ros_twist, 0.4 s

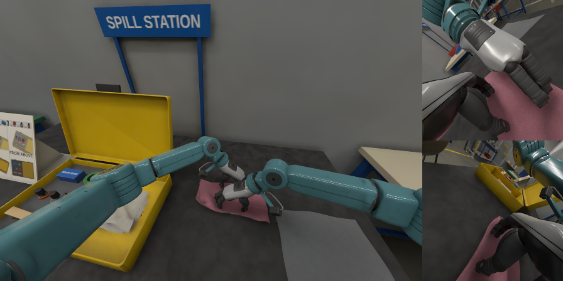R 440 -14 21, 0 0 -100, 2 100 0, 69, tips 15 5 124, 21 88 125, 4 89 125. L 524 -13 20, 0 0 -100, 1 100 0, 69, tips 15 -5 125, 21 -89 125, 4 -89 125. Base. Camera 165 15 528, 79 14 -60, 17 -99 0

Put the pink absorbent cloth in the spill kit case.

right_twist: {linear: {x: 0.000, y: 0.000, z: -0.016}, angular: {x: 0.00, y: 0.00, z: 0.00}}
right_gripper: {position: 0.069}
right_thumb: {thumb_x: 0.000, thumb_y: 0.000, thumb_z: 0.000}
right_index: {index_x: 0.000, index_y: 0.000, index_z: 0.000}
right_middle: {middle_x: 0.000, middle_y: 0.000, middle_z: 0.000}
left_twist: {linear: {x: 0.000, y: 0.000, z: -0.015}, angular: {x: 0.00, y: 0.00, z: 0.00}}
left_gripper: {position: 0.069}
left_thumb: {thumb_x: 0.000, thumb_y: 0.000, thumb_z: 0.000}
left_index: {index_x: 0.000, index_y: 0.000, index_z: 0.000}
left_middle: {middle_x: 0.000, middle_y: 0.000, middle_z: 0.000}
cmd_vel: {linear: {x: 0.000, y: 0.000}, angular: {z: 0.000}}
